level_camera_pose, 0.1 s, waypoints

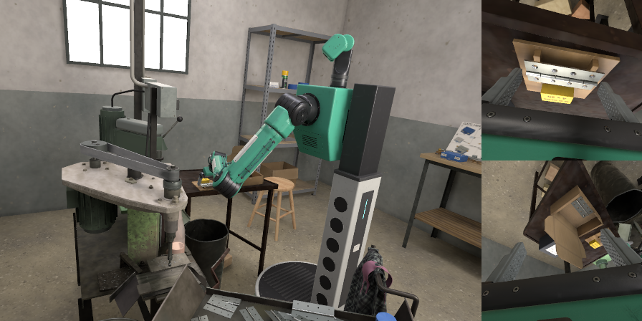R 286 346 1841, -42 91 0, -1 0 -100, 108. L -129 613 1636, -25 85 47, -88 1 -48, 110. Base. Camera 836, 3 27 96, 100 -9 0
R571586710458591500499500400108 L468653659475585547412501452110 B500500500

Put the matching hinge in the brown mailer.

R572586710459591500499500400108 L468654659475584547412501452110
